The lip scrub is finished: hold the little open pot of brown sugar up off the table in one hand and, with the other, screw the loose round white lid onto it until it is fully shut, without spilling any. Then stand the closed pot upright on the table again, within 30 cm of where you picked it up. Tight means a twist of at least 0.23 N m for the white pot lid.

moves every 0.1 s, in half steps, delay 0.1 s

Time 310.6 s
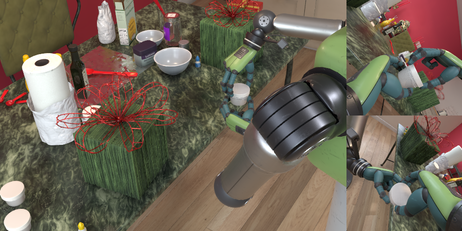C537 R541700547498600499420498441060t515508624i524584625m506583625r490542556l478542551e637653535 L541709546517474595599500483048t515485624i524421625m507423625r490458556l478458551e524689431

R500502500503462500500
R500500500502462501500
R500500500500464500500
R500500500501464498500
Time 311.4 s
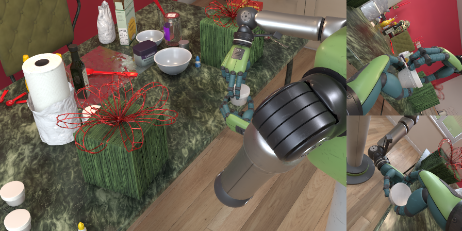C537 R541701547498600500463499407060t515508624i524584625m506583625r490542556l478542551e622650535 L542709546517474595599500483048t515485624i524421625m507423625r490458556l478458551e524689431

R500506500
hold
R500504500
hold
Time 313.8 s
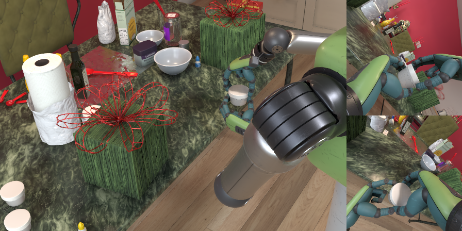C537 R541702548498600498429500570060t514508624i524583625m506582625r490542556l478542551e645663528 L541709546517474595598500483048t515485624i523421625m506422625r490458556l478458551e524689431

R500500500500578500500
R498500499500558500500
R499500502500534500500
hold
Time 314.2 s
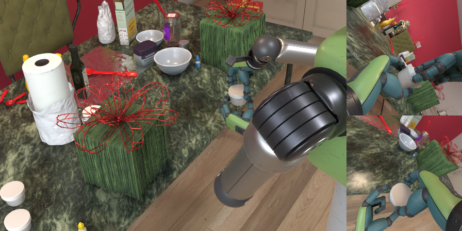C537 R541702548497600498465501594060t513508624i524583625m506582625r490542556l478542551e636669524 L541709547517474595598500483048t515485624i523421625m506422625r490458556l478458551e524689431

R500500500t504524498r499501500
hold
hold
hold
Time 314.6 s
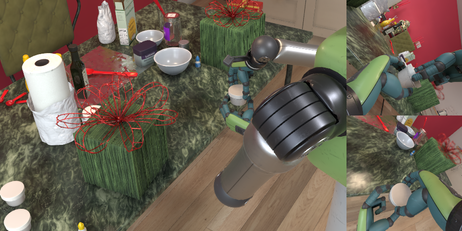C537 R541702548498600498466501594060t514507624i524583625m506582625r490543556l478542551e636669524 L541709547517474595598500483048t515485624i523421625m506422626r490458556l478458551e524689431

Rt502515499i500494499m500494499 Lt502470493i499515498m499516496r500499500
Rt500502500i500499500m500499500 Lt503467491i499517497m499517495
R499502502t500499500i500501500m500501500
Rt500499500i500501500m500501500
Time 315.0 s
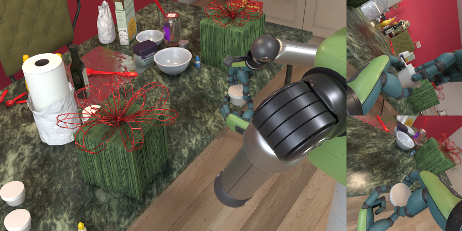C537 R541702548498600498466501594063t514505624i524584625m506583625r490543556l478542551e635669524 L541709546517474595598500483048t515484624i524421625m506422626r490457556l478458551e524689431

Rt500499500i500502500m500502500
Rt500499500i500503500m500503500 Lt503467491i499518497m500518495
Rt501494500i500508500m500508500r500499502l500499501
Rt501492500i500509500m500509500r501497504l501497503
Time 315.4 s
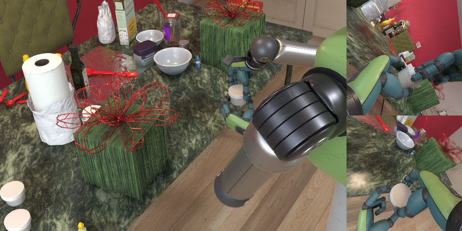C537 R541702548498600498466501594070t514502624i524588625m506587625r490542557l478541551e635669524 L542709546517474595598500483048t515484624i524421625m506423626r490457556l478458551e524689431

Rt501495500m500507500r500498506l501498505
Rt501500500r500500504l500499503 L500500500
Rr500500503l500500502
Rr500500502l500500502
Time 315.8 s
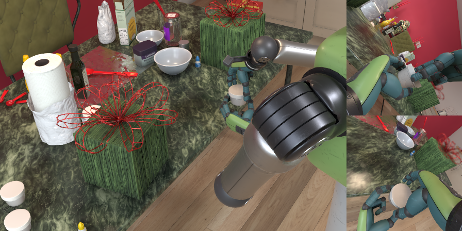C537 R541702548498600498466501594081t515498624i524594625m506594625r490541562l478539556e635669524 L542709546517474595599500483048t515484624i524421625m506422626r490457556l478458551e524689431

Rr500500502
Rr500500502l501500502
R500498500500492500500r500500502
R500496500500474500500l500500502
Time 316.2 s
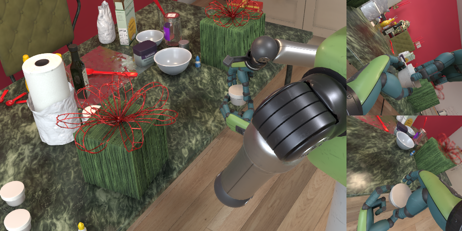C537 R541702548498600498464501593081t515499624i524594625m506594625r490540565l479539558e636669524 L542709546517474595599500483048t515484624i524421625m506422626r490457556l478458551e524689431

R500494500500450500500r500500501
R498496499502426501500l500500501e554464523
R500500500503412500500
R500500500503408500500
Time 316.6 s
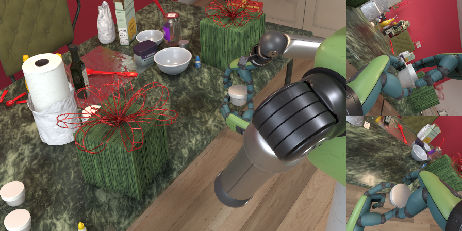C537 R541701548499600498423500564081t515499624i524594625m506594625r490540566l478539560e646662528 L542709546517474595599500483048t515484624i524421625m506422626r490457556l478458551e524689431

R498500499502408501500
R500498500502410501500
R502500501502412501500
R499500502502410501500
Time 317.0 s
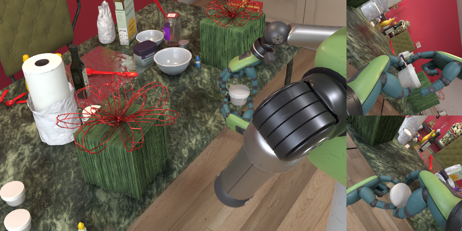C537 R541701547499600499400499502081t515499624i524594625m506594625r490540566l478539560e648654533 L542709546517474595599500483048t515484624i524421625m506422626r490457556l478458551e524689431

R497498500502410501500
R498498499502410501500
R500500500502408501500
R500502500503406500500
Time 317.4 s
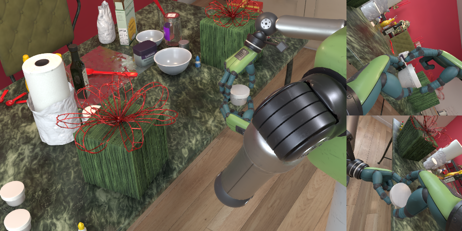C537 R541701547498600500421498439081t515499624i524594625m506594625r490540566l478539560e636652535 L542709547517474595599500483048t515484624i524421625m506422626r490457556l478458551e524689431

R498502499503412500500t500505500i500496500m500496500
R498500499503430500500t500507500i500494500m500495500
R500500500501452498500t500507500i500494500m500495500
R502502501501476498500t500507500i500494500m500495500
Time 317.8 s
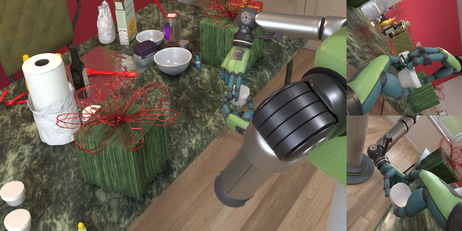C537 R541701547498600500463499407069t515505624i524589625m506590625r490540566l478539560e622649536 L542709546517474595599500483048t515484624i524421625m506422626r490457556l478458551e524689431

Rt500506500i500494500m500495500
Rt500501500i500494500m500495500
Ri500499500m500495500
Rt500508500i499497500m500498500
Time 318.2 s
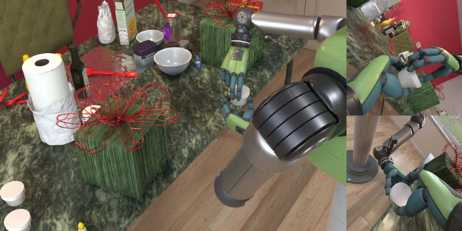C537 R541701547498600500466499406063t515507624i524585625m506585625r490540566l478539560e621649536 L542709547517474595599500483048t515484624i524421625m506422626r490457556l478458551e524689431

R500500500500500500500t501522499i499491500m500493499r500500498l501501498
Rt502533495i499485499m500487497r500500497
Rt502533494i499483499m500485497r500500497l501500497
Rt502533493i498481498m500484496r500500497l500500498
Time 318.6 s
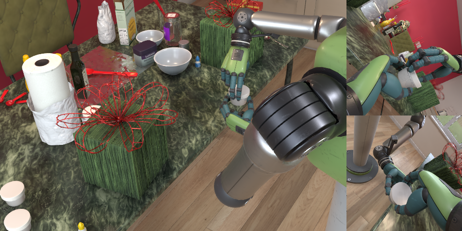C537 R541701547498600500466499406059t515510624i524585625m506584625r490540563l479540557e621649536 L542709546517474595599500483048t515484624i524421625m506423626r490457556l478458551e524689431

R500500500500504500500m500484497r500500497l500500498
R500500500500522500500r500500497l500500498
R500500500499542502500r500500497l501501498
R500500500497562500500
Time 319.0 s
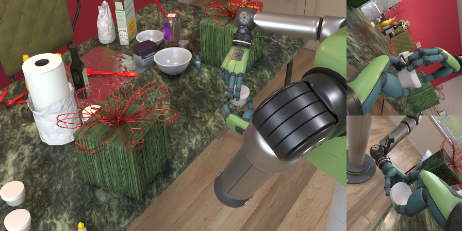C537 R541702547498600500451499413059t514511624i524585625m506584625r490540560l479540554e625650536 L541709546517474595599500483048t515484624i524421625m506422626r490457556l478458551e524689431

R500500500497578500500r500501497l500501498e575512498
R500500500499582502500
R500500500499584502500
R500502500497584500500t504533494r499501499l500501498
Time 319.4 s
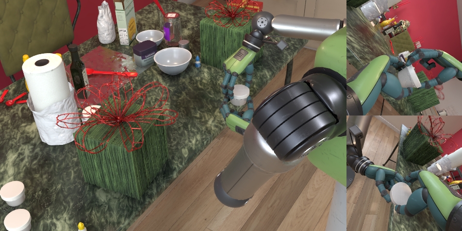C537 R541702547499600500410499456059t514510624i524585625m506584625r490541557l479541552e641653535 L541709546517474595598500483048t515484624i524421625m506422626r490457556l478458551e524689431

R500502500496582502500
R500500500496584502500
R500500500497586500500r500501499
R500502500497586500500
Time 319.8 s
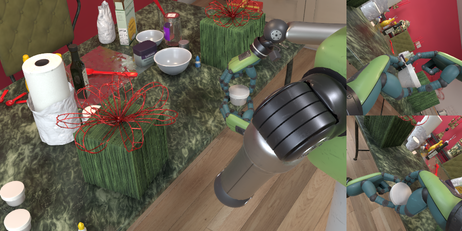C537 R541702547499600499401499517059t514510624i524584625m506584625r490542556l478542551e649655532 L541709546517474595598500483048t515484624i524421625m506422626r490457556l478458551e524689431

R500502500497584500500
R500500500497584500500
R500500500498584499500
R499500502498576499500
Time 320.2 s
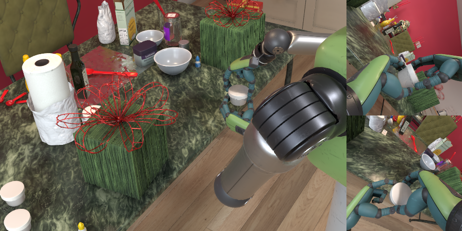C537 R541702547498600498429500571059t513510624i524584625m506584625r490543556l478542551e645662528 L542709547517474595598500483047t515484624i524421625m506422626r490457556l478458551e524689431

R499502502498564499500
R502502501498554499500t508534493i498483498m499485497
R502502501498544499500
R502502501500528497500t512534493
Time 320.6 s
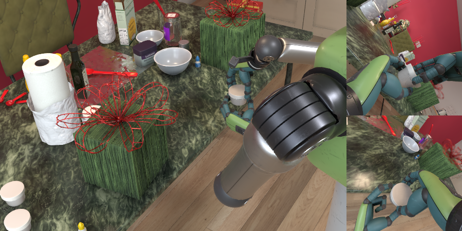C537 R541702547497600498462501593059t510510624i525583625m507584625r490543556l478542551e637668525 L542709547518474595598500482047t515483624i524420625m506422626r490457556l478458551e524689431

hold
R502500501
hold
Rt512534493
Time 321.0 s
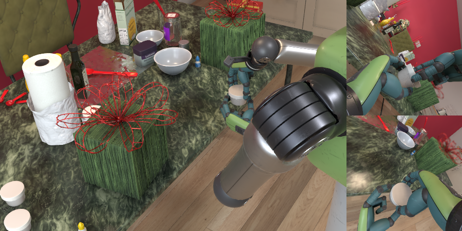C537 R541702547498600498466501594059t512510624i525583625m507584625r490543556l478542551e636668525 L542709547518474595598500482047t515483624i524420625m506422626r490457556l478458551e524689431

hold
R502500501500510500500
R500500500500522500500e483502499
R500500500500522500500
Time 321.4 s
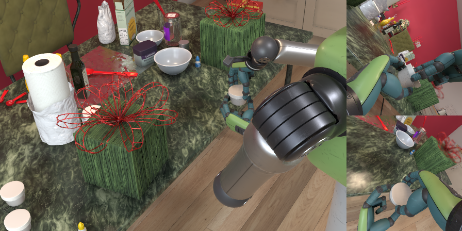C537 R541702547497600498472501596059t513510624i525584625m507584625r490543556l478542551e635668525 L542709547518474595598500481047t516483624i524420625m506422626r490457556l478458551e524689431

Rt512534493m498484497
hold
Rt514534493i496483498
hold
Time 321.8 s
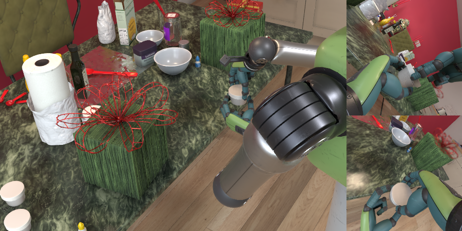C537 R541702547498600498475501597059t512510624i525584625m506584625r490543556l478542551e634668525 L542709547518474595598500481047t516483624i524420625m506422626r490457556l478458551e523689431

hold
hold
Rt514535493
Lt502467491i498520497m500520494
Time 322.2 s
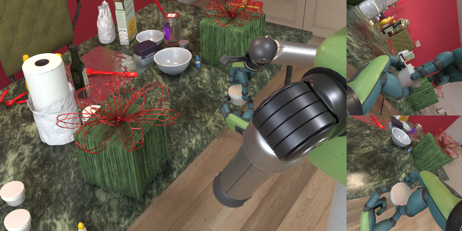C537 R541702547498600498475501597059t513510624i525584625m506584625r490543556l478542551e634668525 L542709547519474595598500481047t516483624i524420625m506421627r490457556l478458551e523689431

hold
hold
hold
Rt514535493m499485497
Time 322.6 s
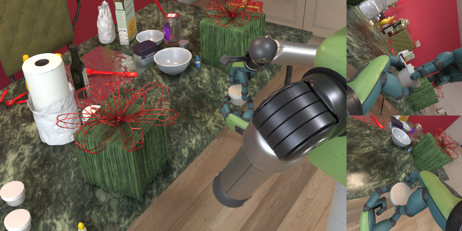C537 R541702547498600498475501597059t514510624i525584625m506584625r490543556l478542551e634668525 L542709546519474595598500481047t517483624i524420626m506422627r490457556l478458551e523689431

hold
hold
hold
hold
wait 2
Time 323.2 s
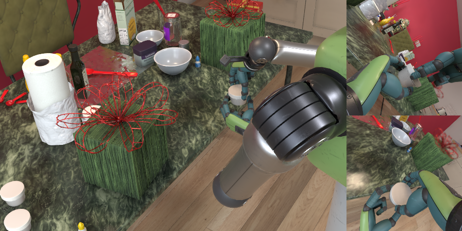C537 R541702547498600498475501597059t515510624i525584625m506584625r490543556l478542551e634668525 L542709546519474595598500481047t517483624i524420626m506422627r490457556l478458551e523689431

hold
hold
hold
hold
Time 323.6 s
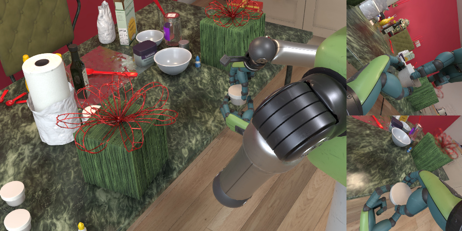C537 R541702547498600498475501597059t515510624i524584625m506584625r490543556l478542551e634668525 L542709546519474595598500481047t517483624i523420626m506422627r490457556l478458551e523689431

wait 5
Rt514535493i496482498
hold
hold
Lt500471493i499517497m499517494
Lt499489499i500505499m500504497r500500503l500500502
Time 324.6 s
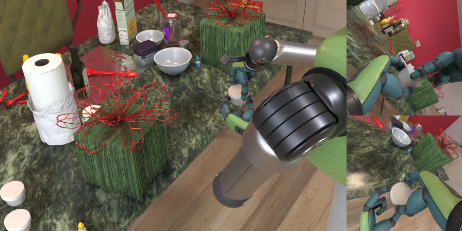C537 R541702547498600498475501597059t516510624i524584626m506584625r490543556l478542551e634668525 L542709546519474595598500481047t517483624i523420626m506422627r490457556l478458551e523689431

Lt498510501i500491500m500489499r500503505l501503505
Rt510535492 Lt498518500i500487499m500485498r500502508l500502504
Rt501534493m500488498 Lt499519499i500487499m500484499
Rt493533493 Lt500510499i500493499m500493499r500500504l500500502
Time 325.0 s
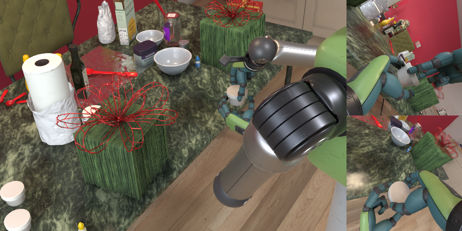C537 R542702547498600498476502597057t530511624i521585625m504581625r490543556l478542551e634669525 L542709547517474595598500482076t515498625i523407625m506407625r490459564l478461556e524689431

Rt491532494i500480498m502489498 Li500498500m500499500
Rt492532493m502489497 Li500501500l501500502
Ll501500502
Rt496533493i500480498m501487497
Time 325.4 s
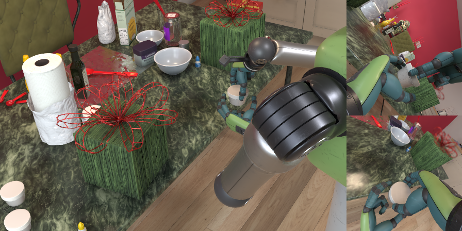C537 R542702547498600498477501597059t521511625i522585626m505583625r490543556l478542551e633669524 L542709547517474595599500483081t515501624i523406625m506406625r490460566l479461558e524689431

L500502494t500499500
L498504487l500500501
R499496504 L495506475
R501490511t499533493m501485497 L492512457
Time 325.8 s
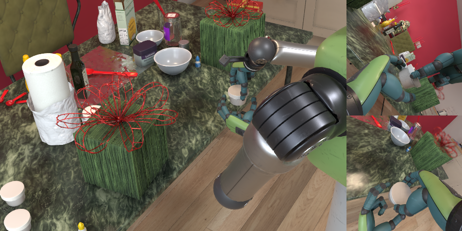C537 R541702548498600498477501597059t518511625i524585626m505584625r490543556l478542551e633668525 L541710544517474595599500483080t515501624i523406625m506406625r490460566l479461559e523690429

R493486523 L490516444e473510458
R479484540 L490516444
R452498551501498498500 L491514453
R423526550 L494508466
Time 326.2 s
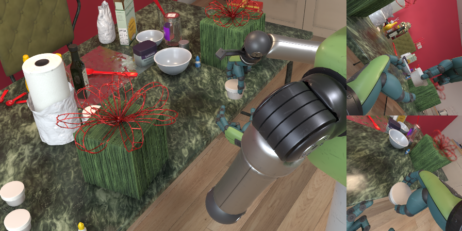C537 R536700555498600498476501597059t515511624i524585626m506584626r490543556l478542551e628666526 L539713532517475595599500483080t515500624i523406625m506406625r490460566l479461560e518692419

R406550543503498497500 L497504482
R404558539503496497500 L498502493
R419562531504496498500
R450564518e447498482
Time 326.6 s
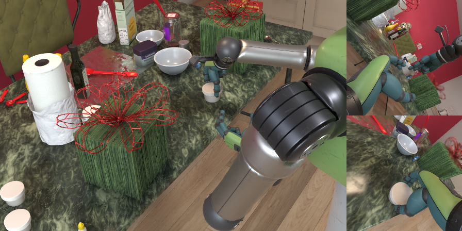C537 R517712564500600499474501597059t515511624i524585626m506584626r490543556l478542551e608665522 L539714530517474595599500483080t515500624i523406625m506406625r490460566l479461560e517693417

R477562509
R490546505
R497532500
R501516498
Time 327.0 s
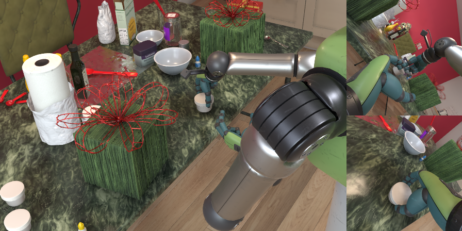C537 R514722565500600500474500597059t515511624i524585626m506584626r490543556l478542551e604666520 L539714530517474595599500483080t515500624i523406625m506406625r490460566l479461560e517693417

R503508500
R500502500
R500502500
hold
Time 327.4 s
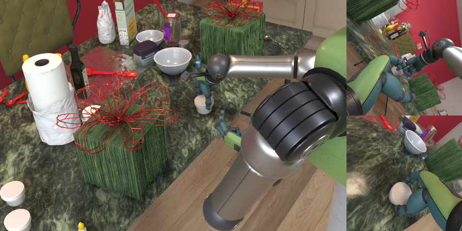C537 R514723565500600500474500597059t515511624i524585626m506584626r490543556l478542551e604666519 L539714530517474595599500483080t515500624i523406625m506406625r490460566l479461560e517693417

hold
Rt501517498i499490499m500492498
Rt500499500i500499500m500499500
Ri500501500m500501500
Rt500499500i500502500m500501500
Rt500499500i500502500m500502500
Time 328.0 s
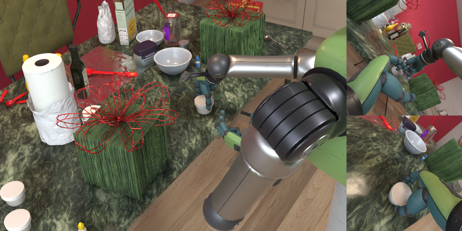C537 R514723565500600500474500597064t515508624i524587625m506586626r490543556l478542551e604666519 L539714530517474595599500483080t515500624i523406625m506406625r490460566l479461560e517693417

R500502500t500498500i500503500m500503500
Rt500491500i500508500m500508500r500500503l500499503
Rt500489500i500511500m500511500r500499504
Ri499507500m500507500r500498507l501498506
Rt500497500i499501500l500499503
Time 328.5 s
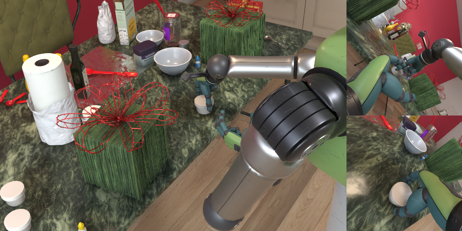C537 R514723565500600500474500597084t515498624i524598626m506596626r490542559l478541554e604666519 L539714530517474595599500483080t515500624i523406625m506406625r490460566l479461560e517693417

Rr500500503l500500503
Rr500500502l500500502
Rr500500502
hold
R500494500r500500502l501500501
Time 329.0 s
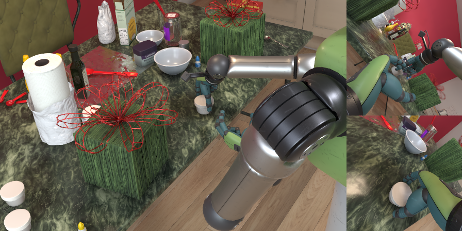C537 R514723565500600500474500597085t515497624i523597626m506597626r490541565l478540558e604666519 L539714530517474595599500483080t515500624i523406625m506406625r490460566l479461560e517693417

R500486500
R500470500
R501452498l500499501
R507432495
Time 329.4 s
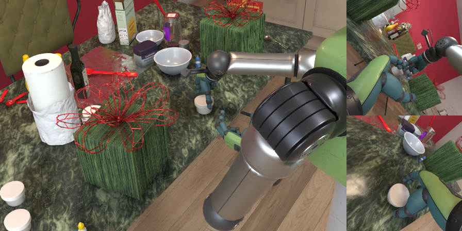C537 R514717565500600500474500597085t515497624i523597626m506597626r490541566l479539559e605665521 L539714530517474595599500483080t515500624i523406625m506406625r490460566l479461560e517693417

R513416490e519478524
R519410487e522476527
R523412483e522480524
R523424483e519484518
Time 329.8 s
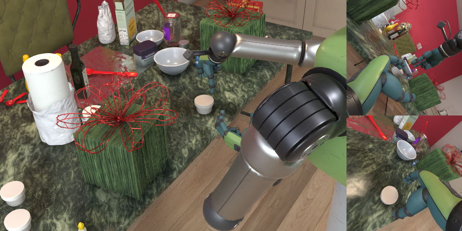C537 R518698562500600501474499597085t515497624i523597626m506597626r490541566l479539560e609661526 L539714530517474595598500483080t515500624i523406625m506406625r490460566l479461560e517693417

R516452487
R507474495
hold
R500498500
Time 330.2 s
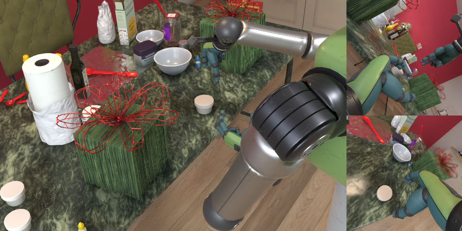C537 R520691561500600500474500597085t515497624i523597626m506597626r490541566l479539560e611659528 L539714530517474595599500483080t515500624i523406625m506406625r490460566l479461560e517693417

hold
hold
hold
hold
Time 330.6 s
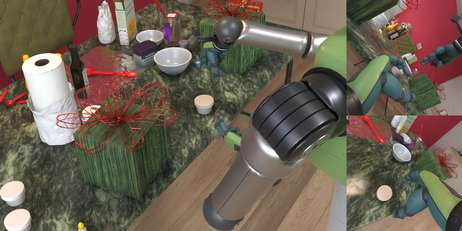C537 R520691561500600500474500597085t515497624i523597626m506597626r490541566l479539560e611659528 L539714530517474595599500483080t515500624i523406625m506406625r490460566l479461560e517693417

hold
hold
hold
hold
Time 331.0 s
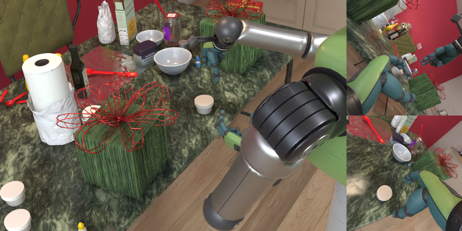C537 R520691561500600500474500597085t515497624i523597626m506597626r490541566l479539560e611659528 L539714530517474595599500483080t515500624i523406625m506406625r490460566l479461560e517693417

done
